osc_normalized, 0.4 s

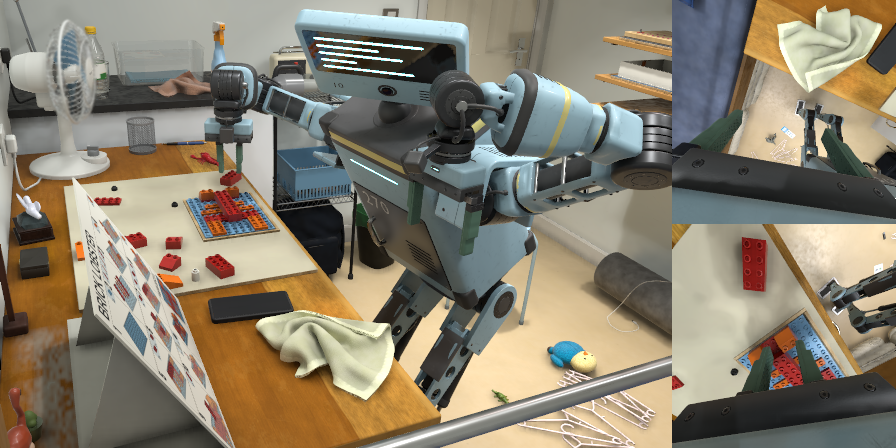R 346 -353 91, 0 1 -100, -83 56 0, 33. L 333 385 227, 0 0 -100, 0 -100 0, 110. Base. Camera 973 1022 645, -52 -74 -42, -83 55 5

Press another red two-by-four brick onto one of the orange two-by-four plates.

[-0.224, -0.486, -0.069, -0.002, 0.006, -0.399, 0.41, 0.000, 0.000, 0.000, 0.000, 0.000, 0.000, -1.00, 0.000, 0.000, 0.000]
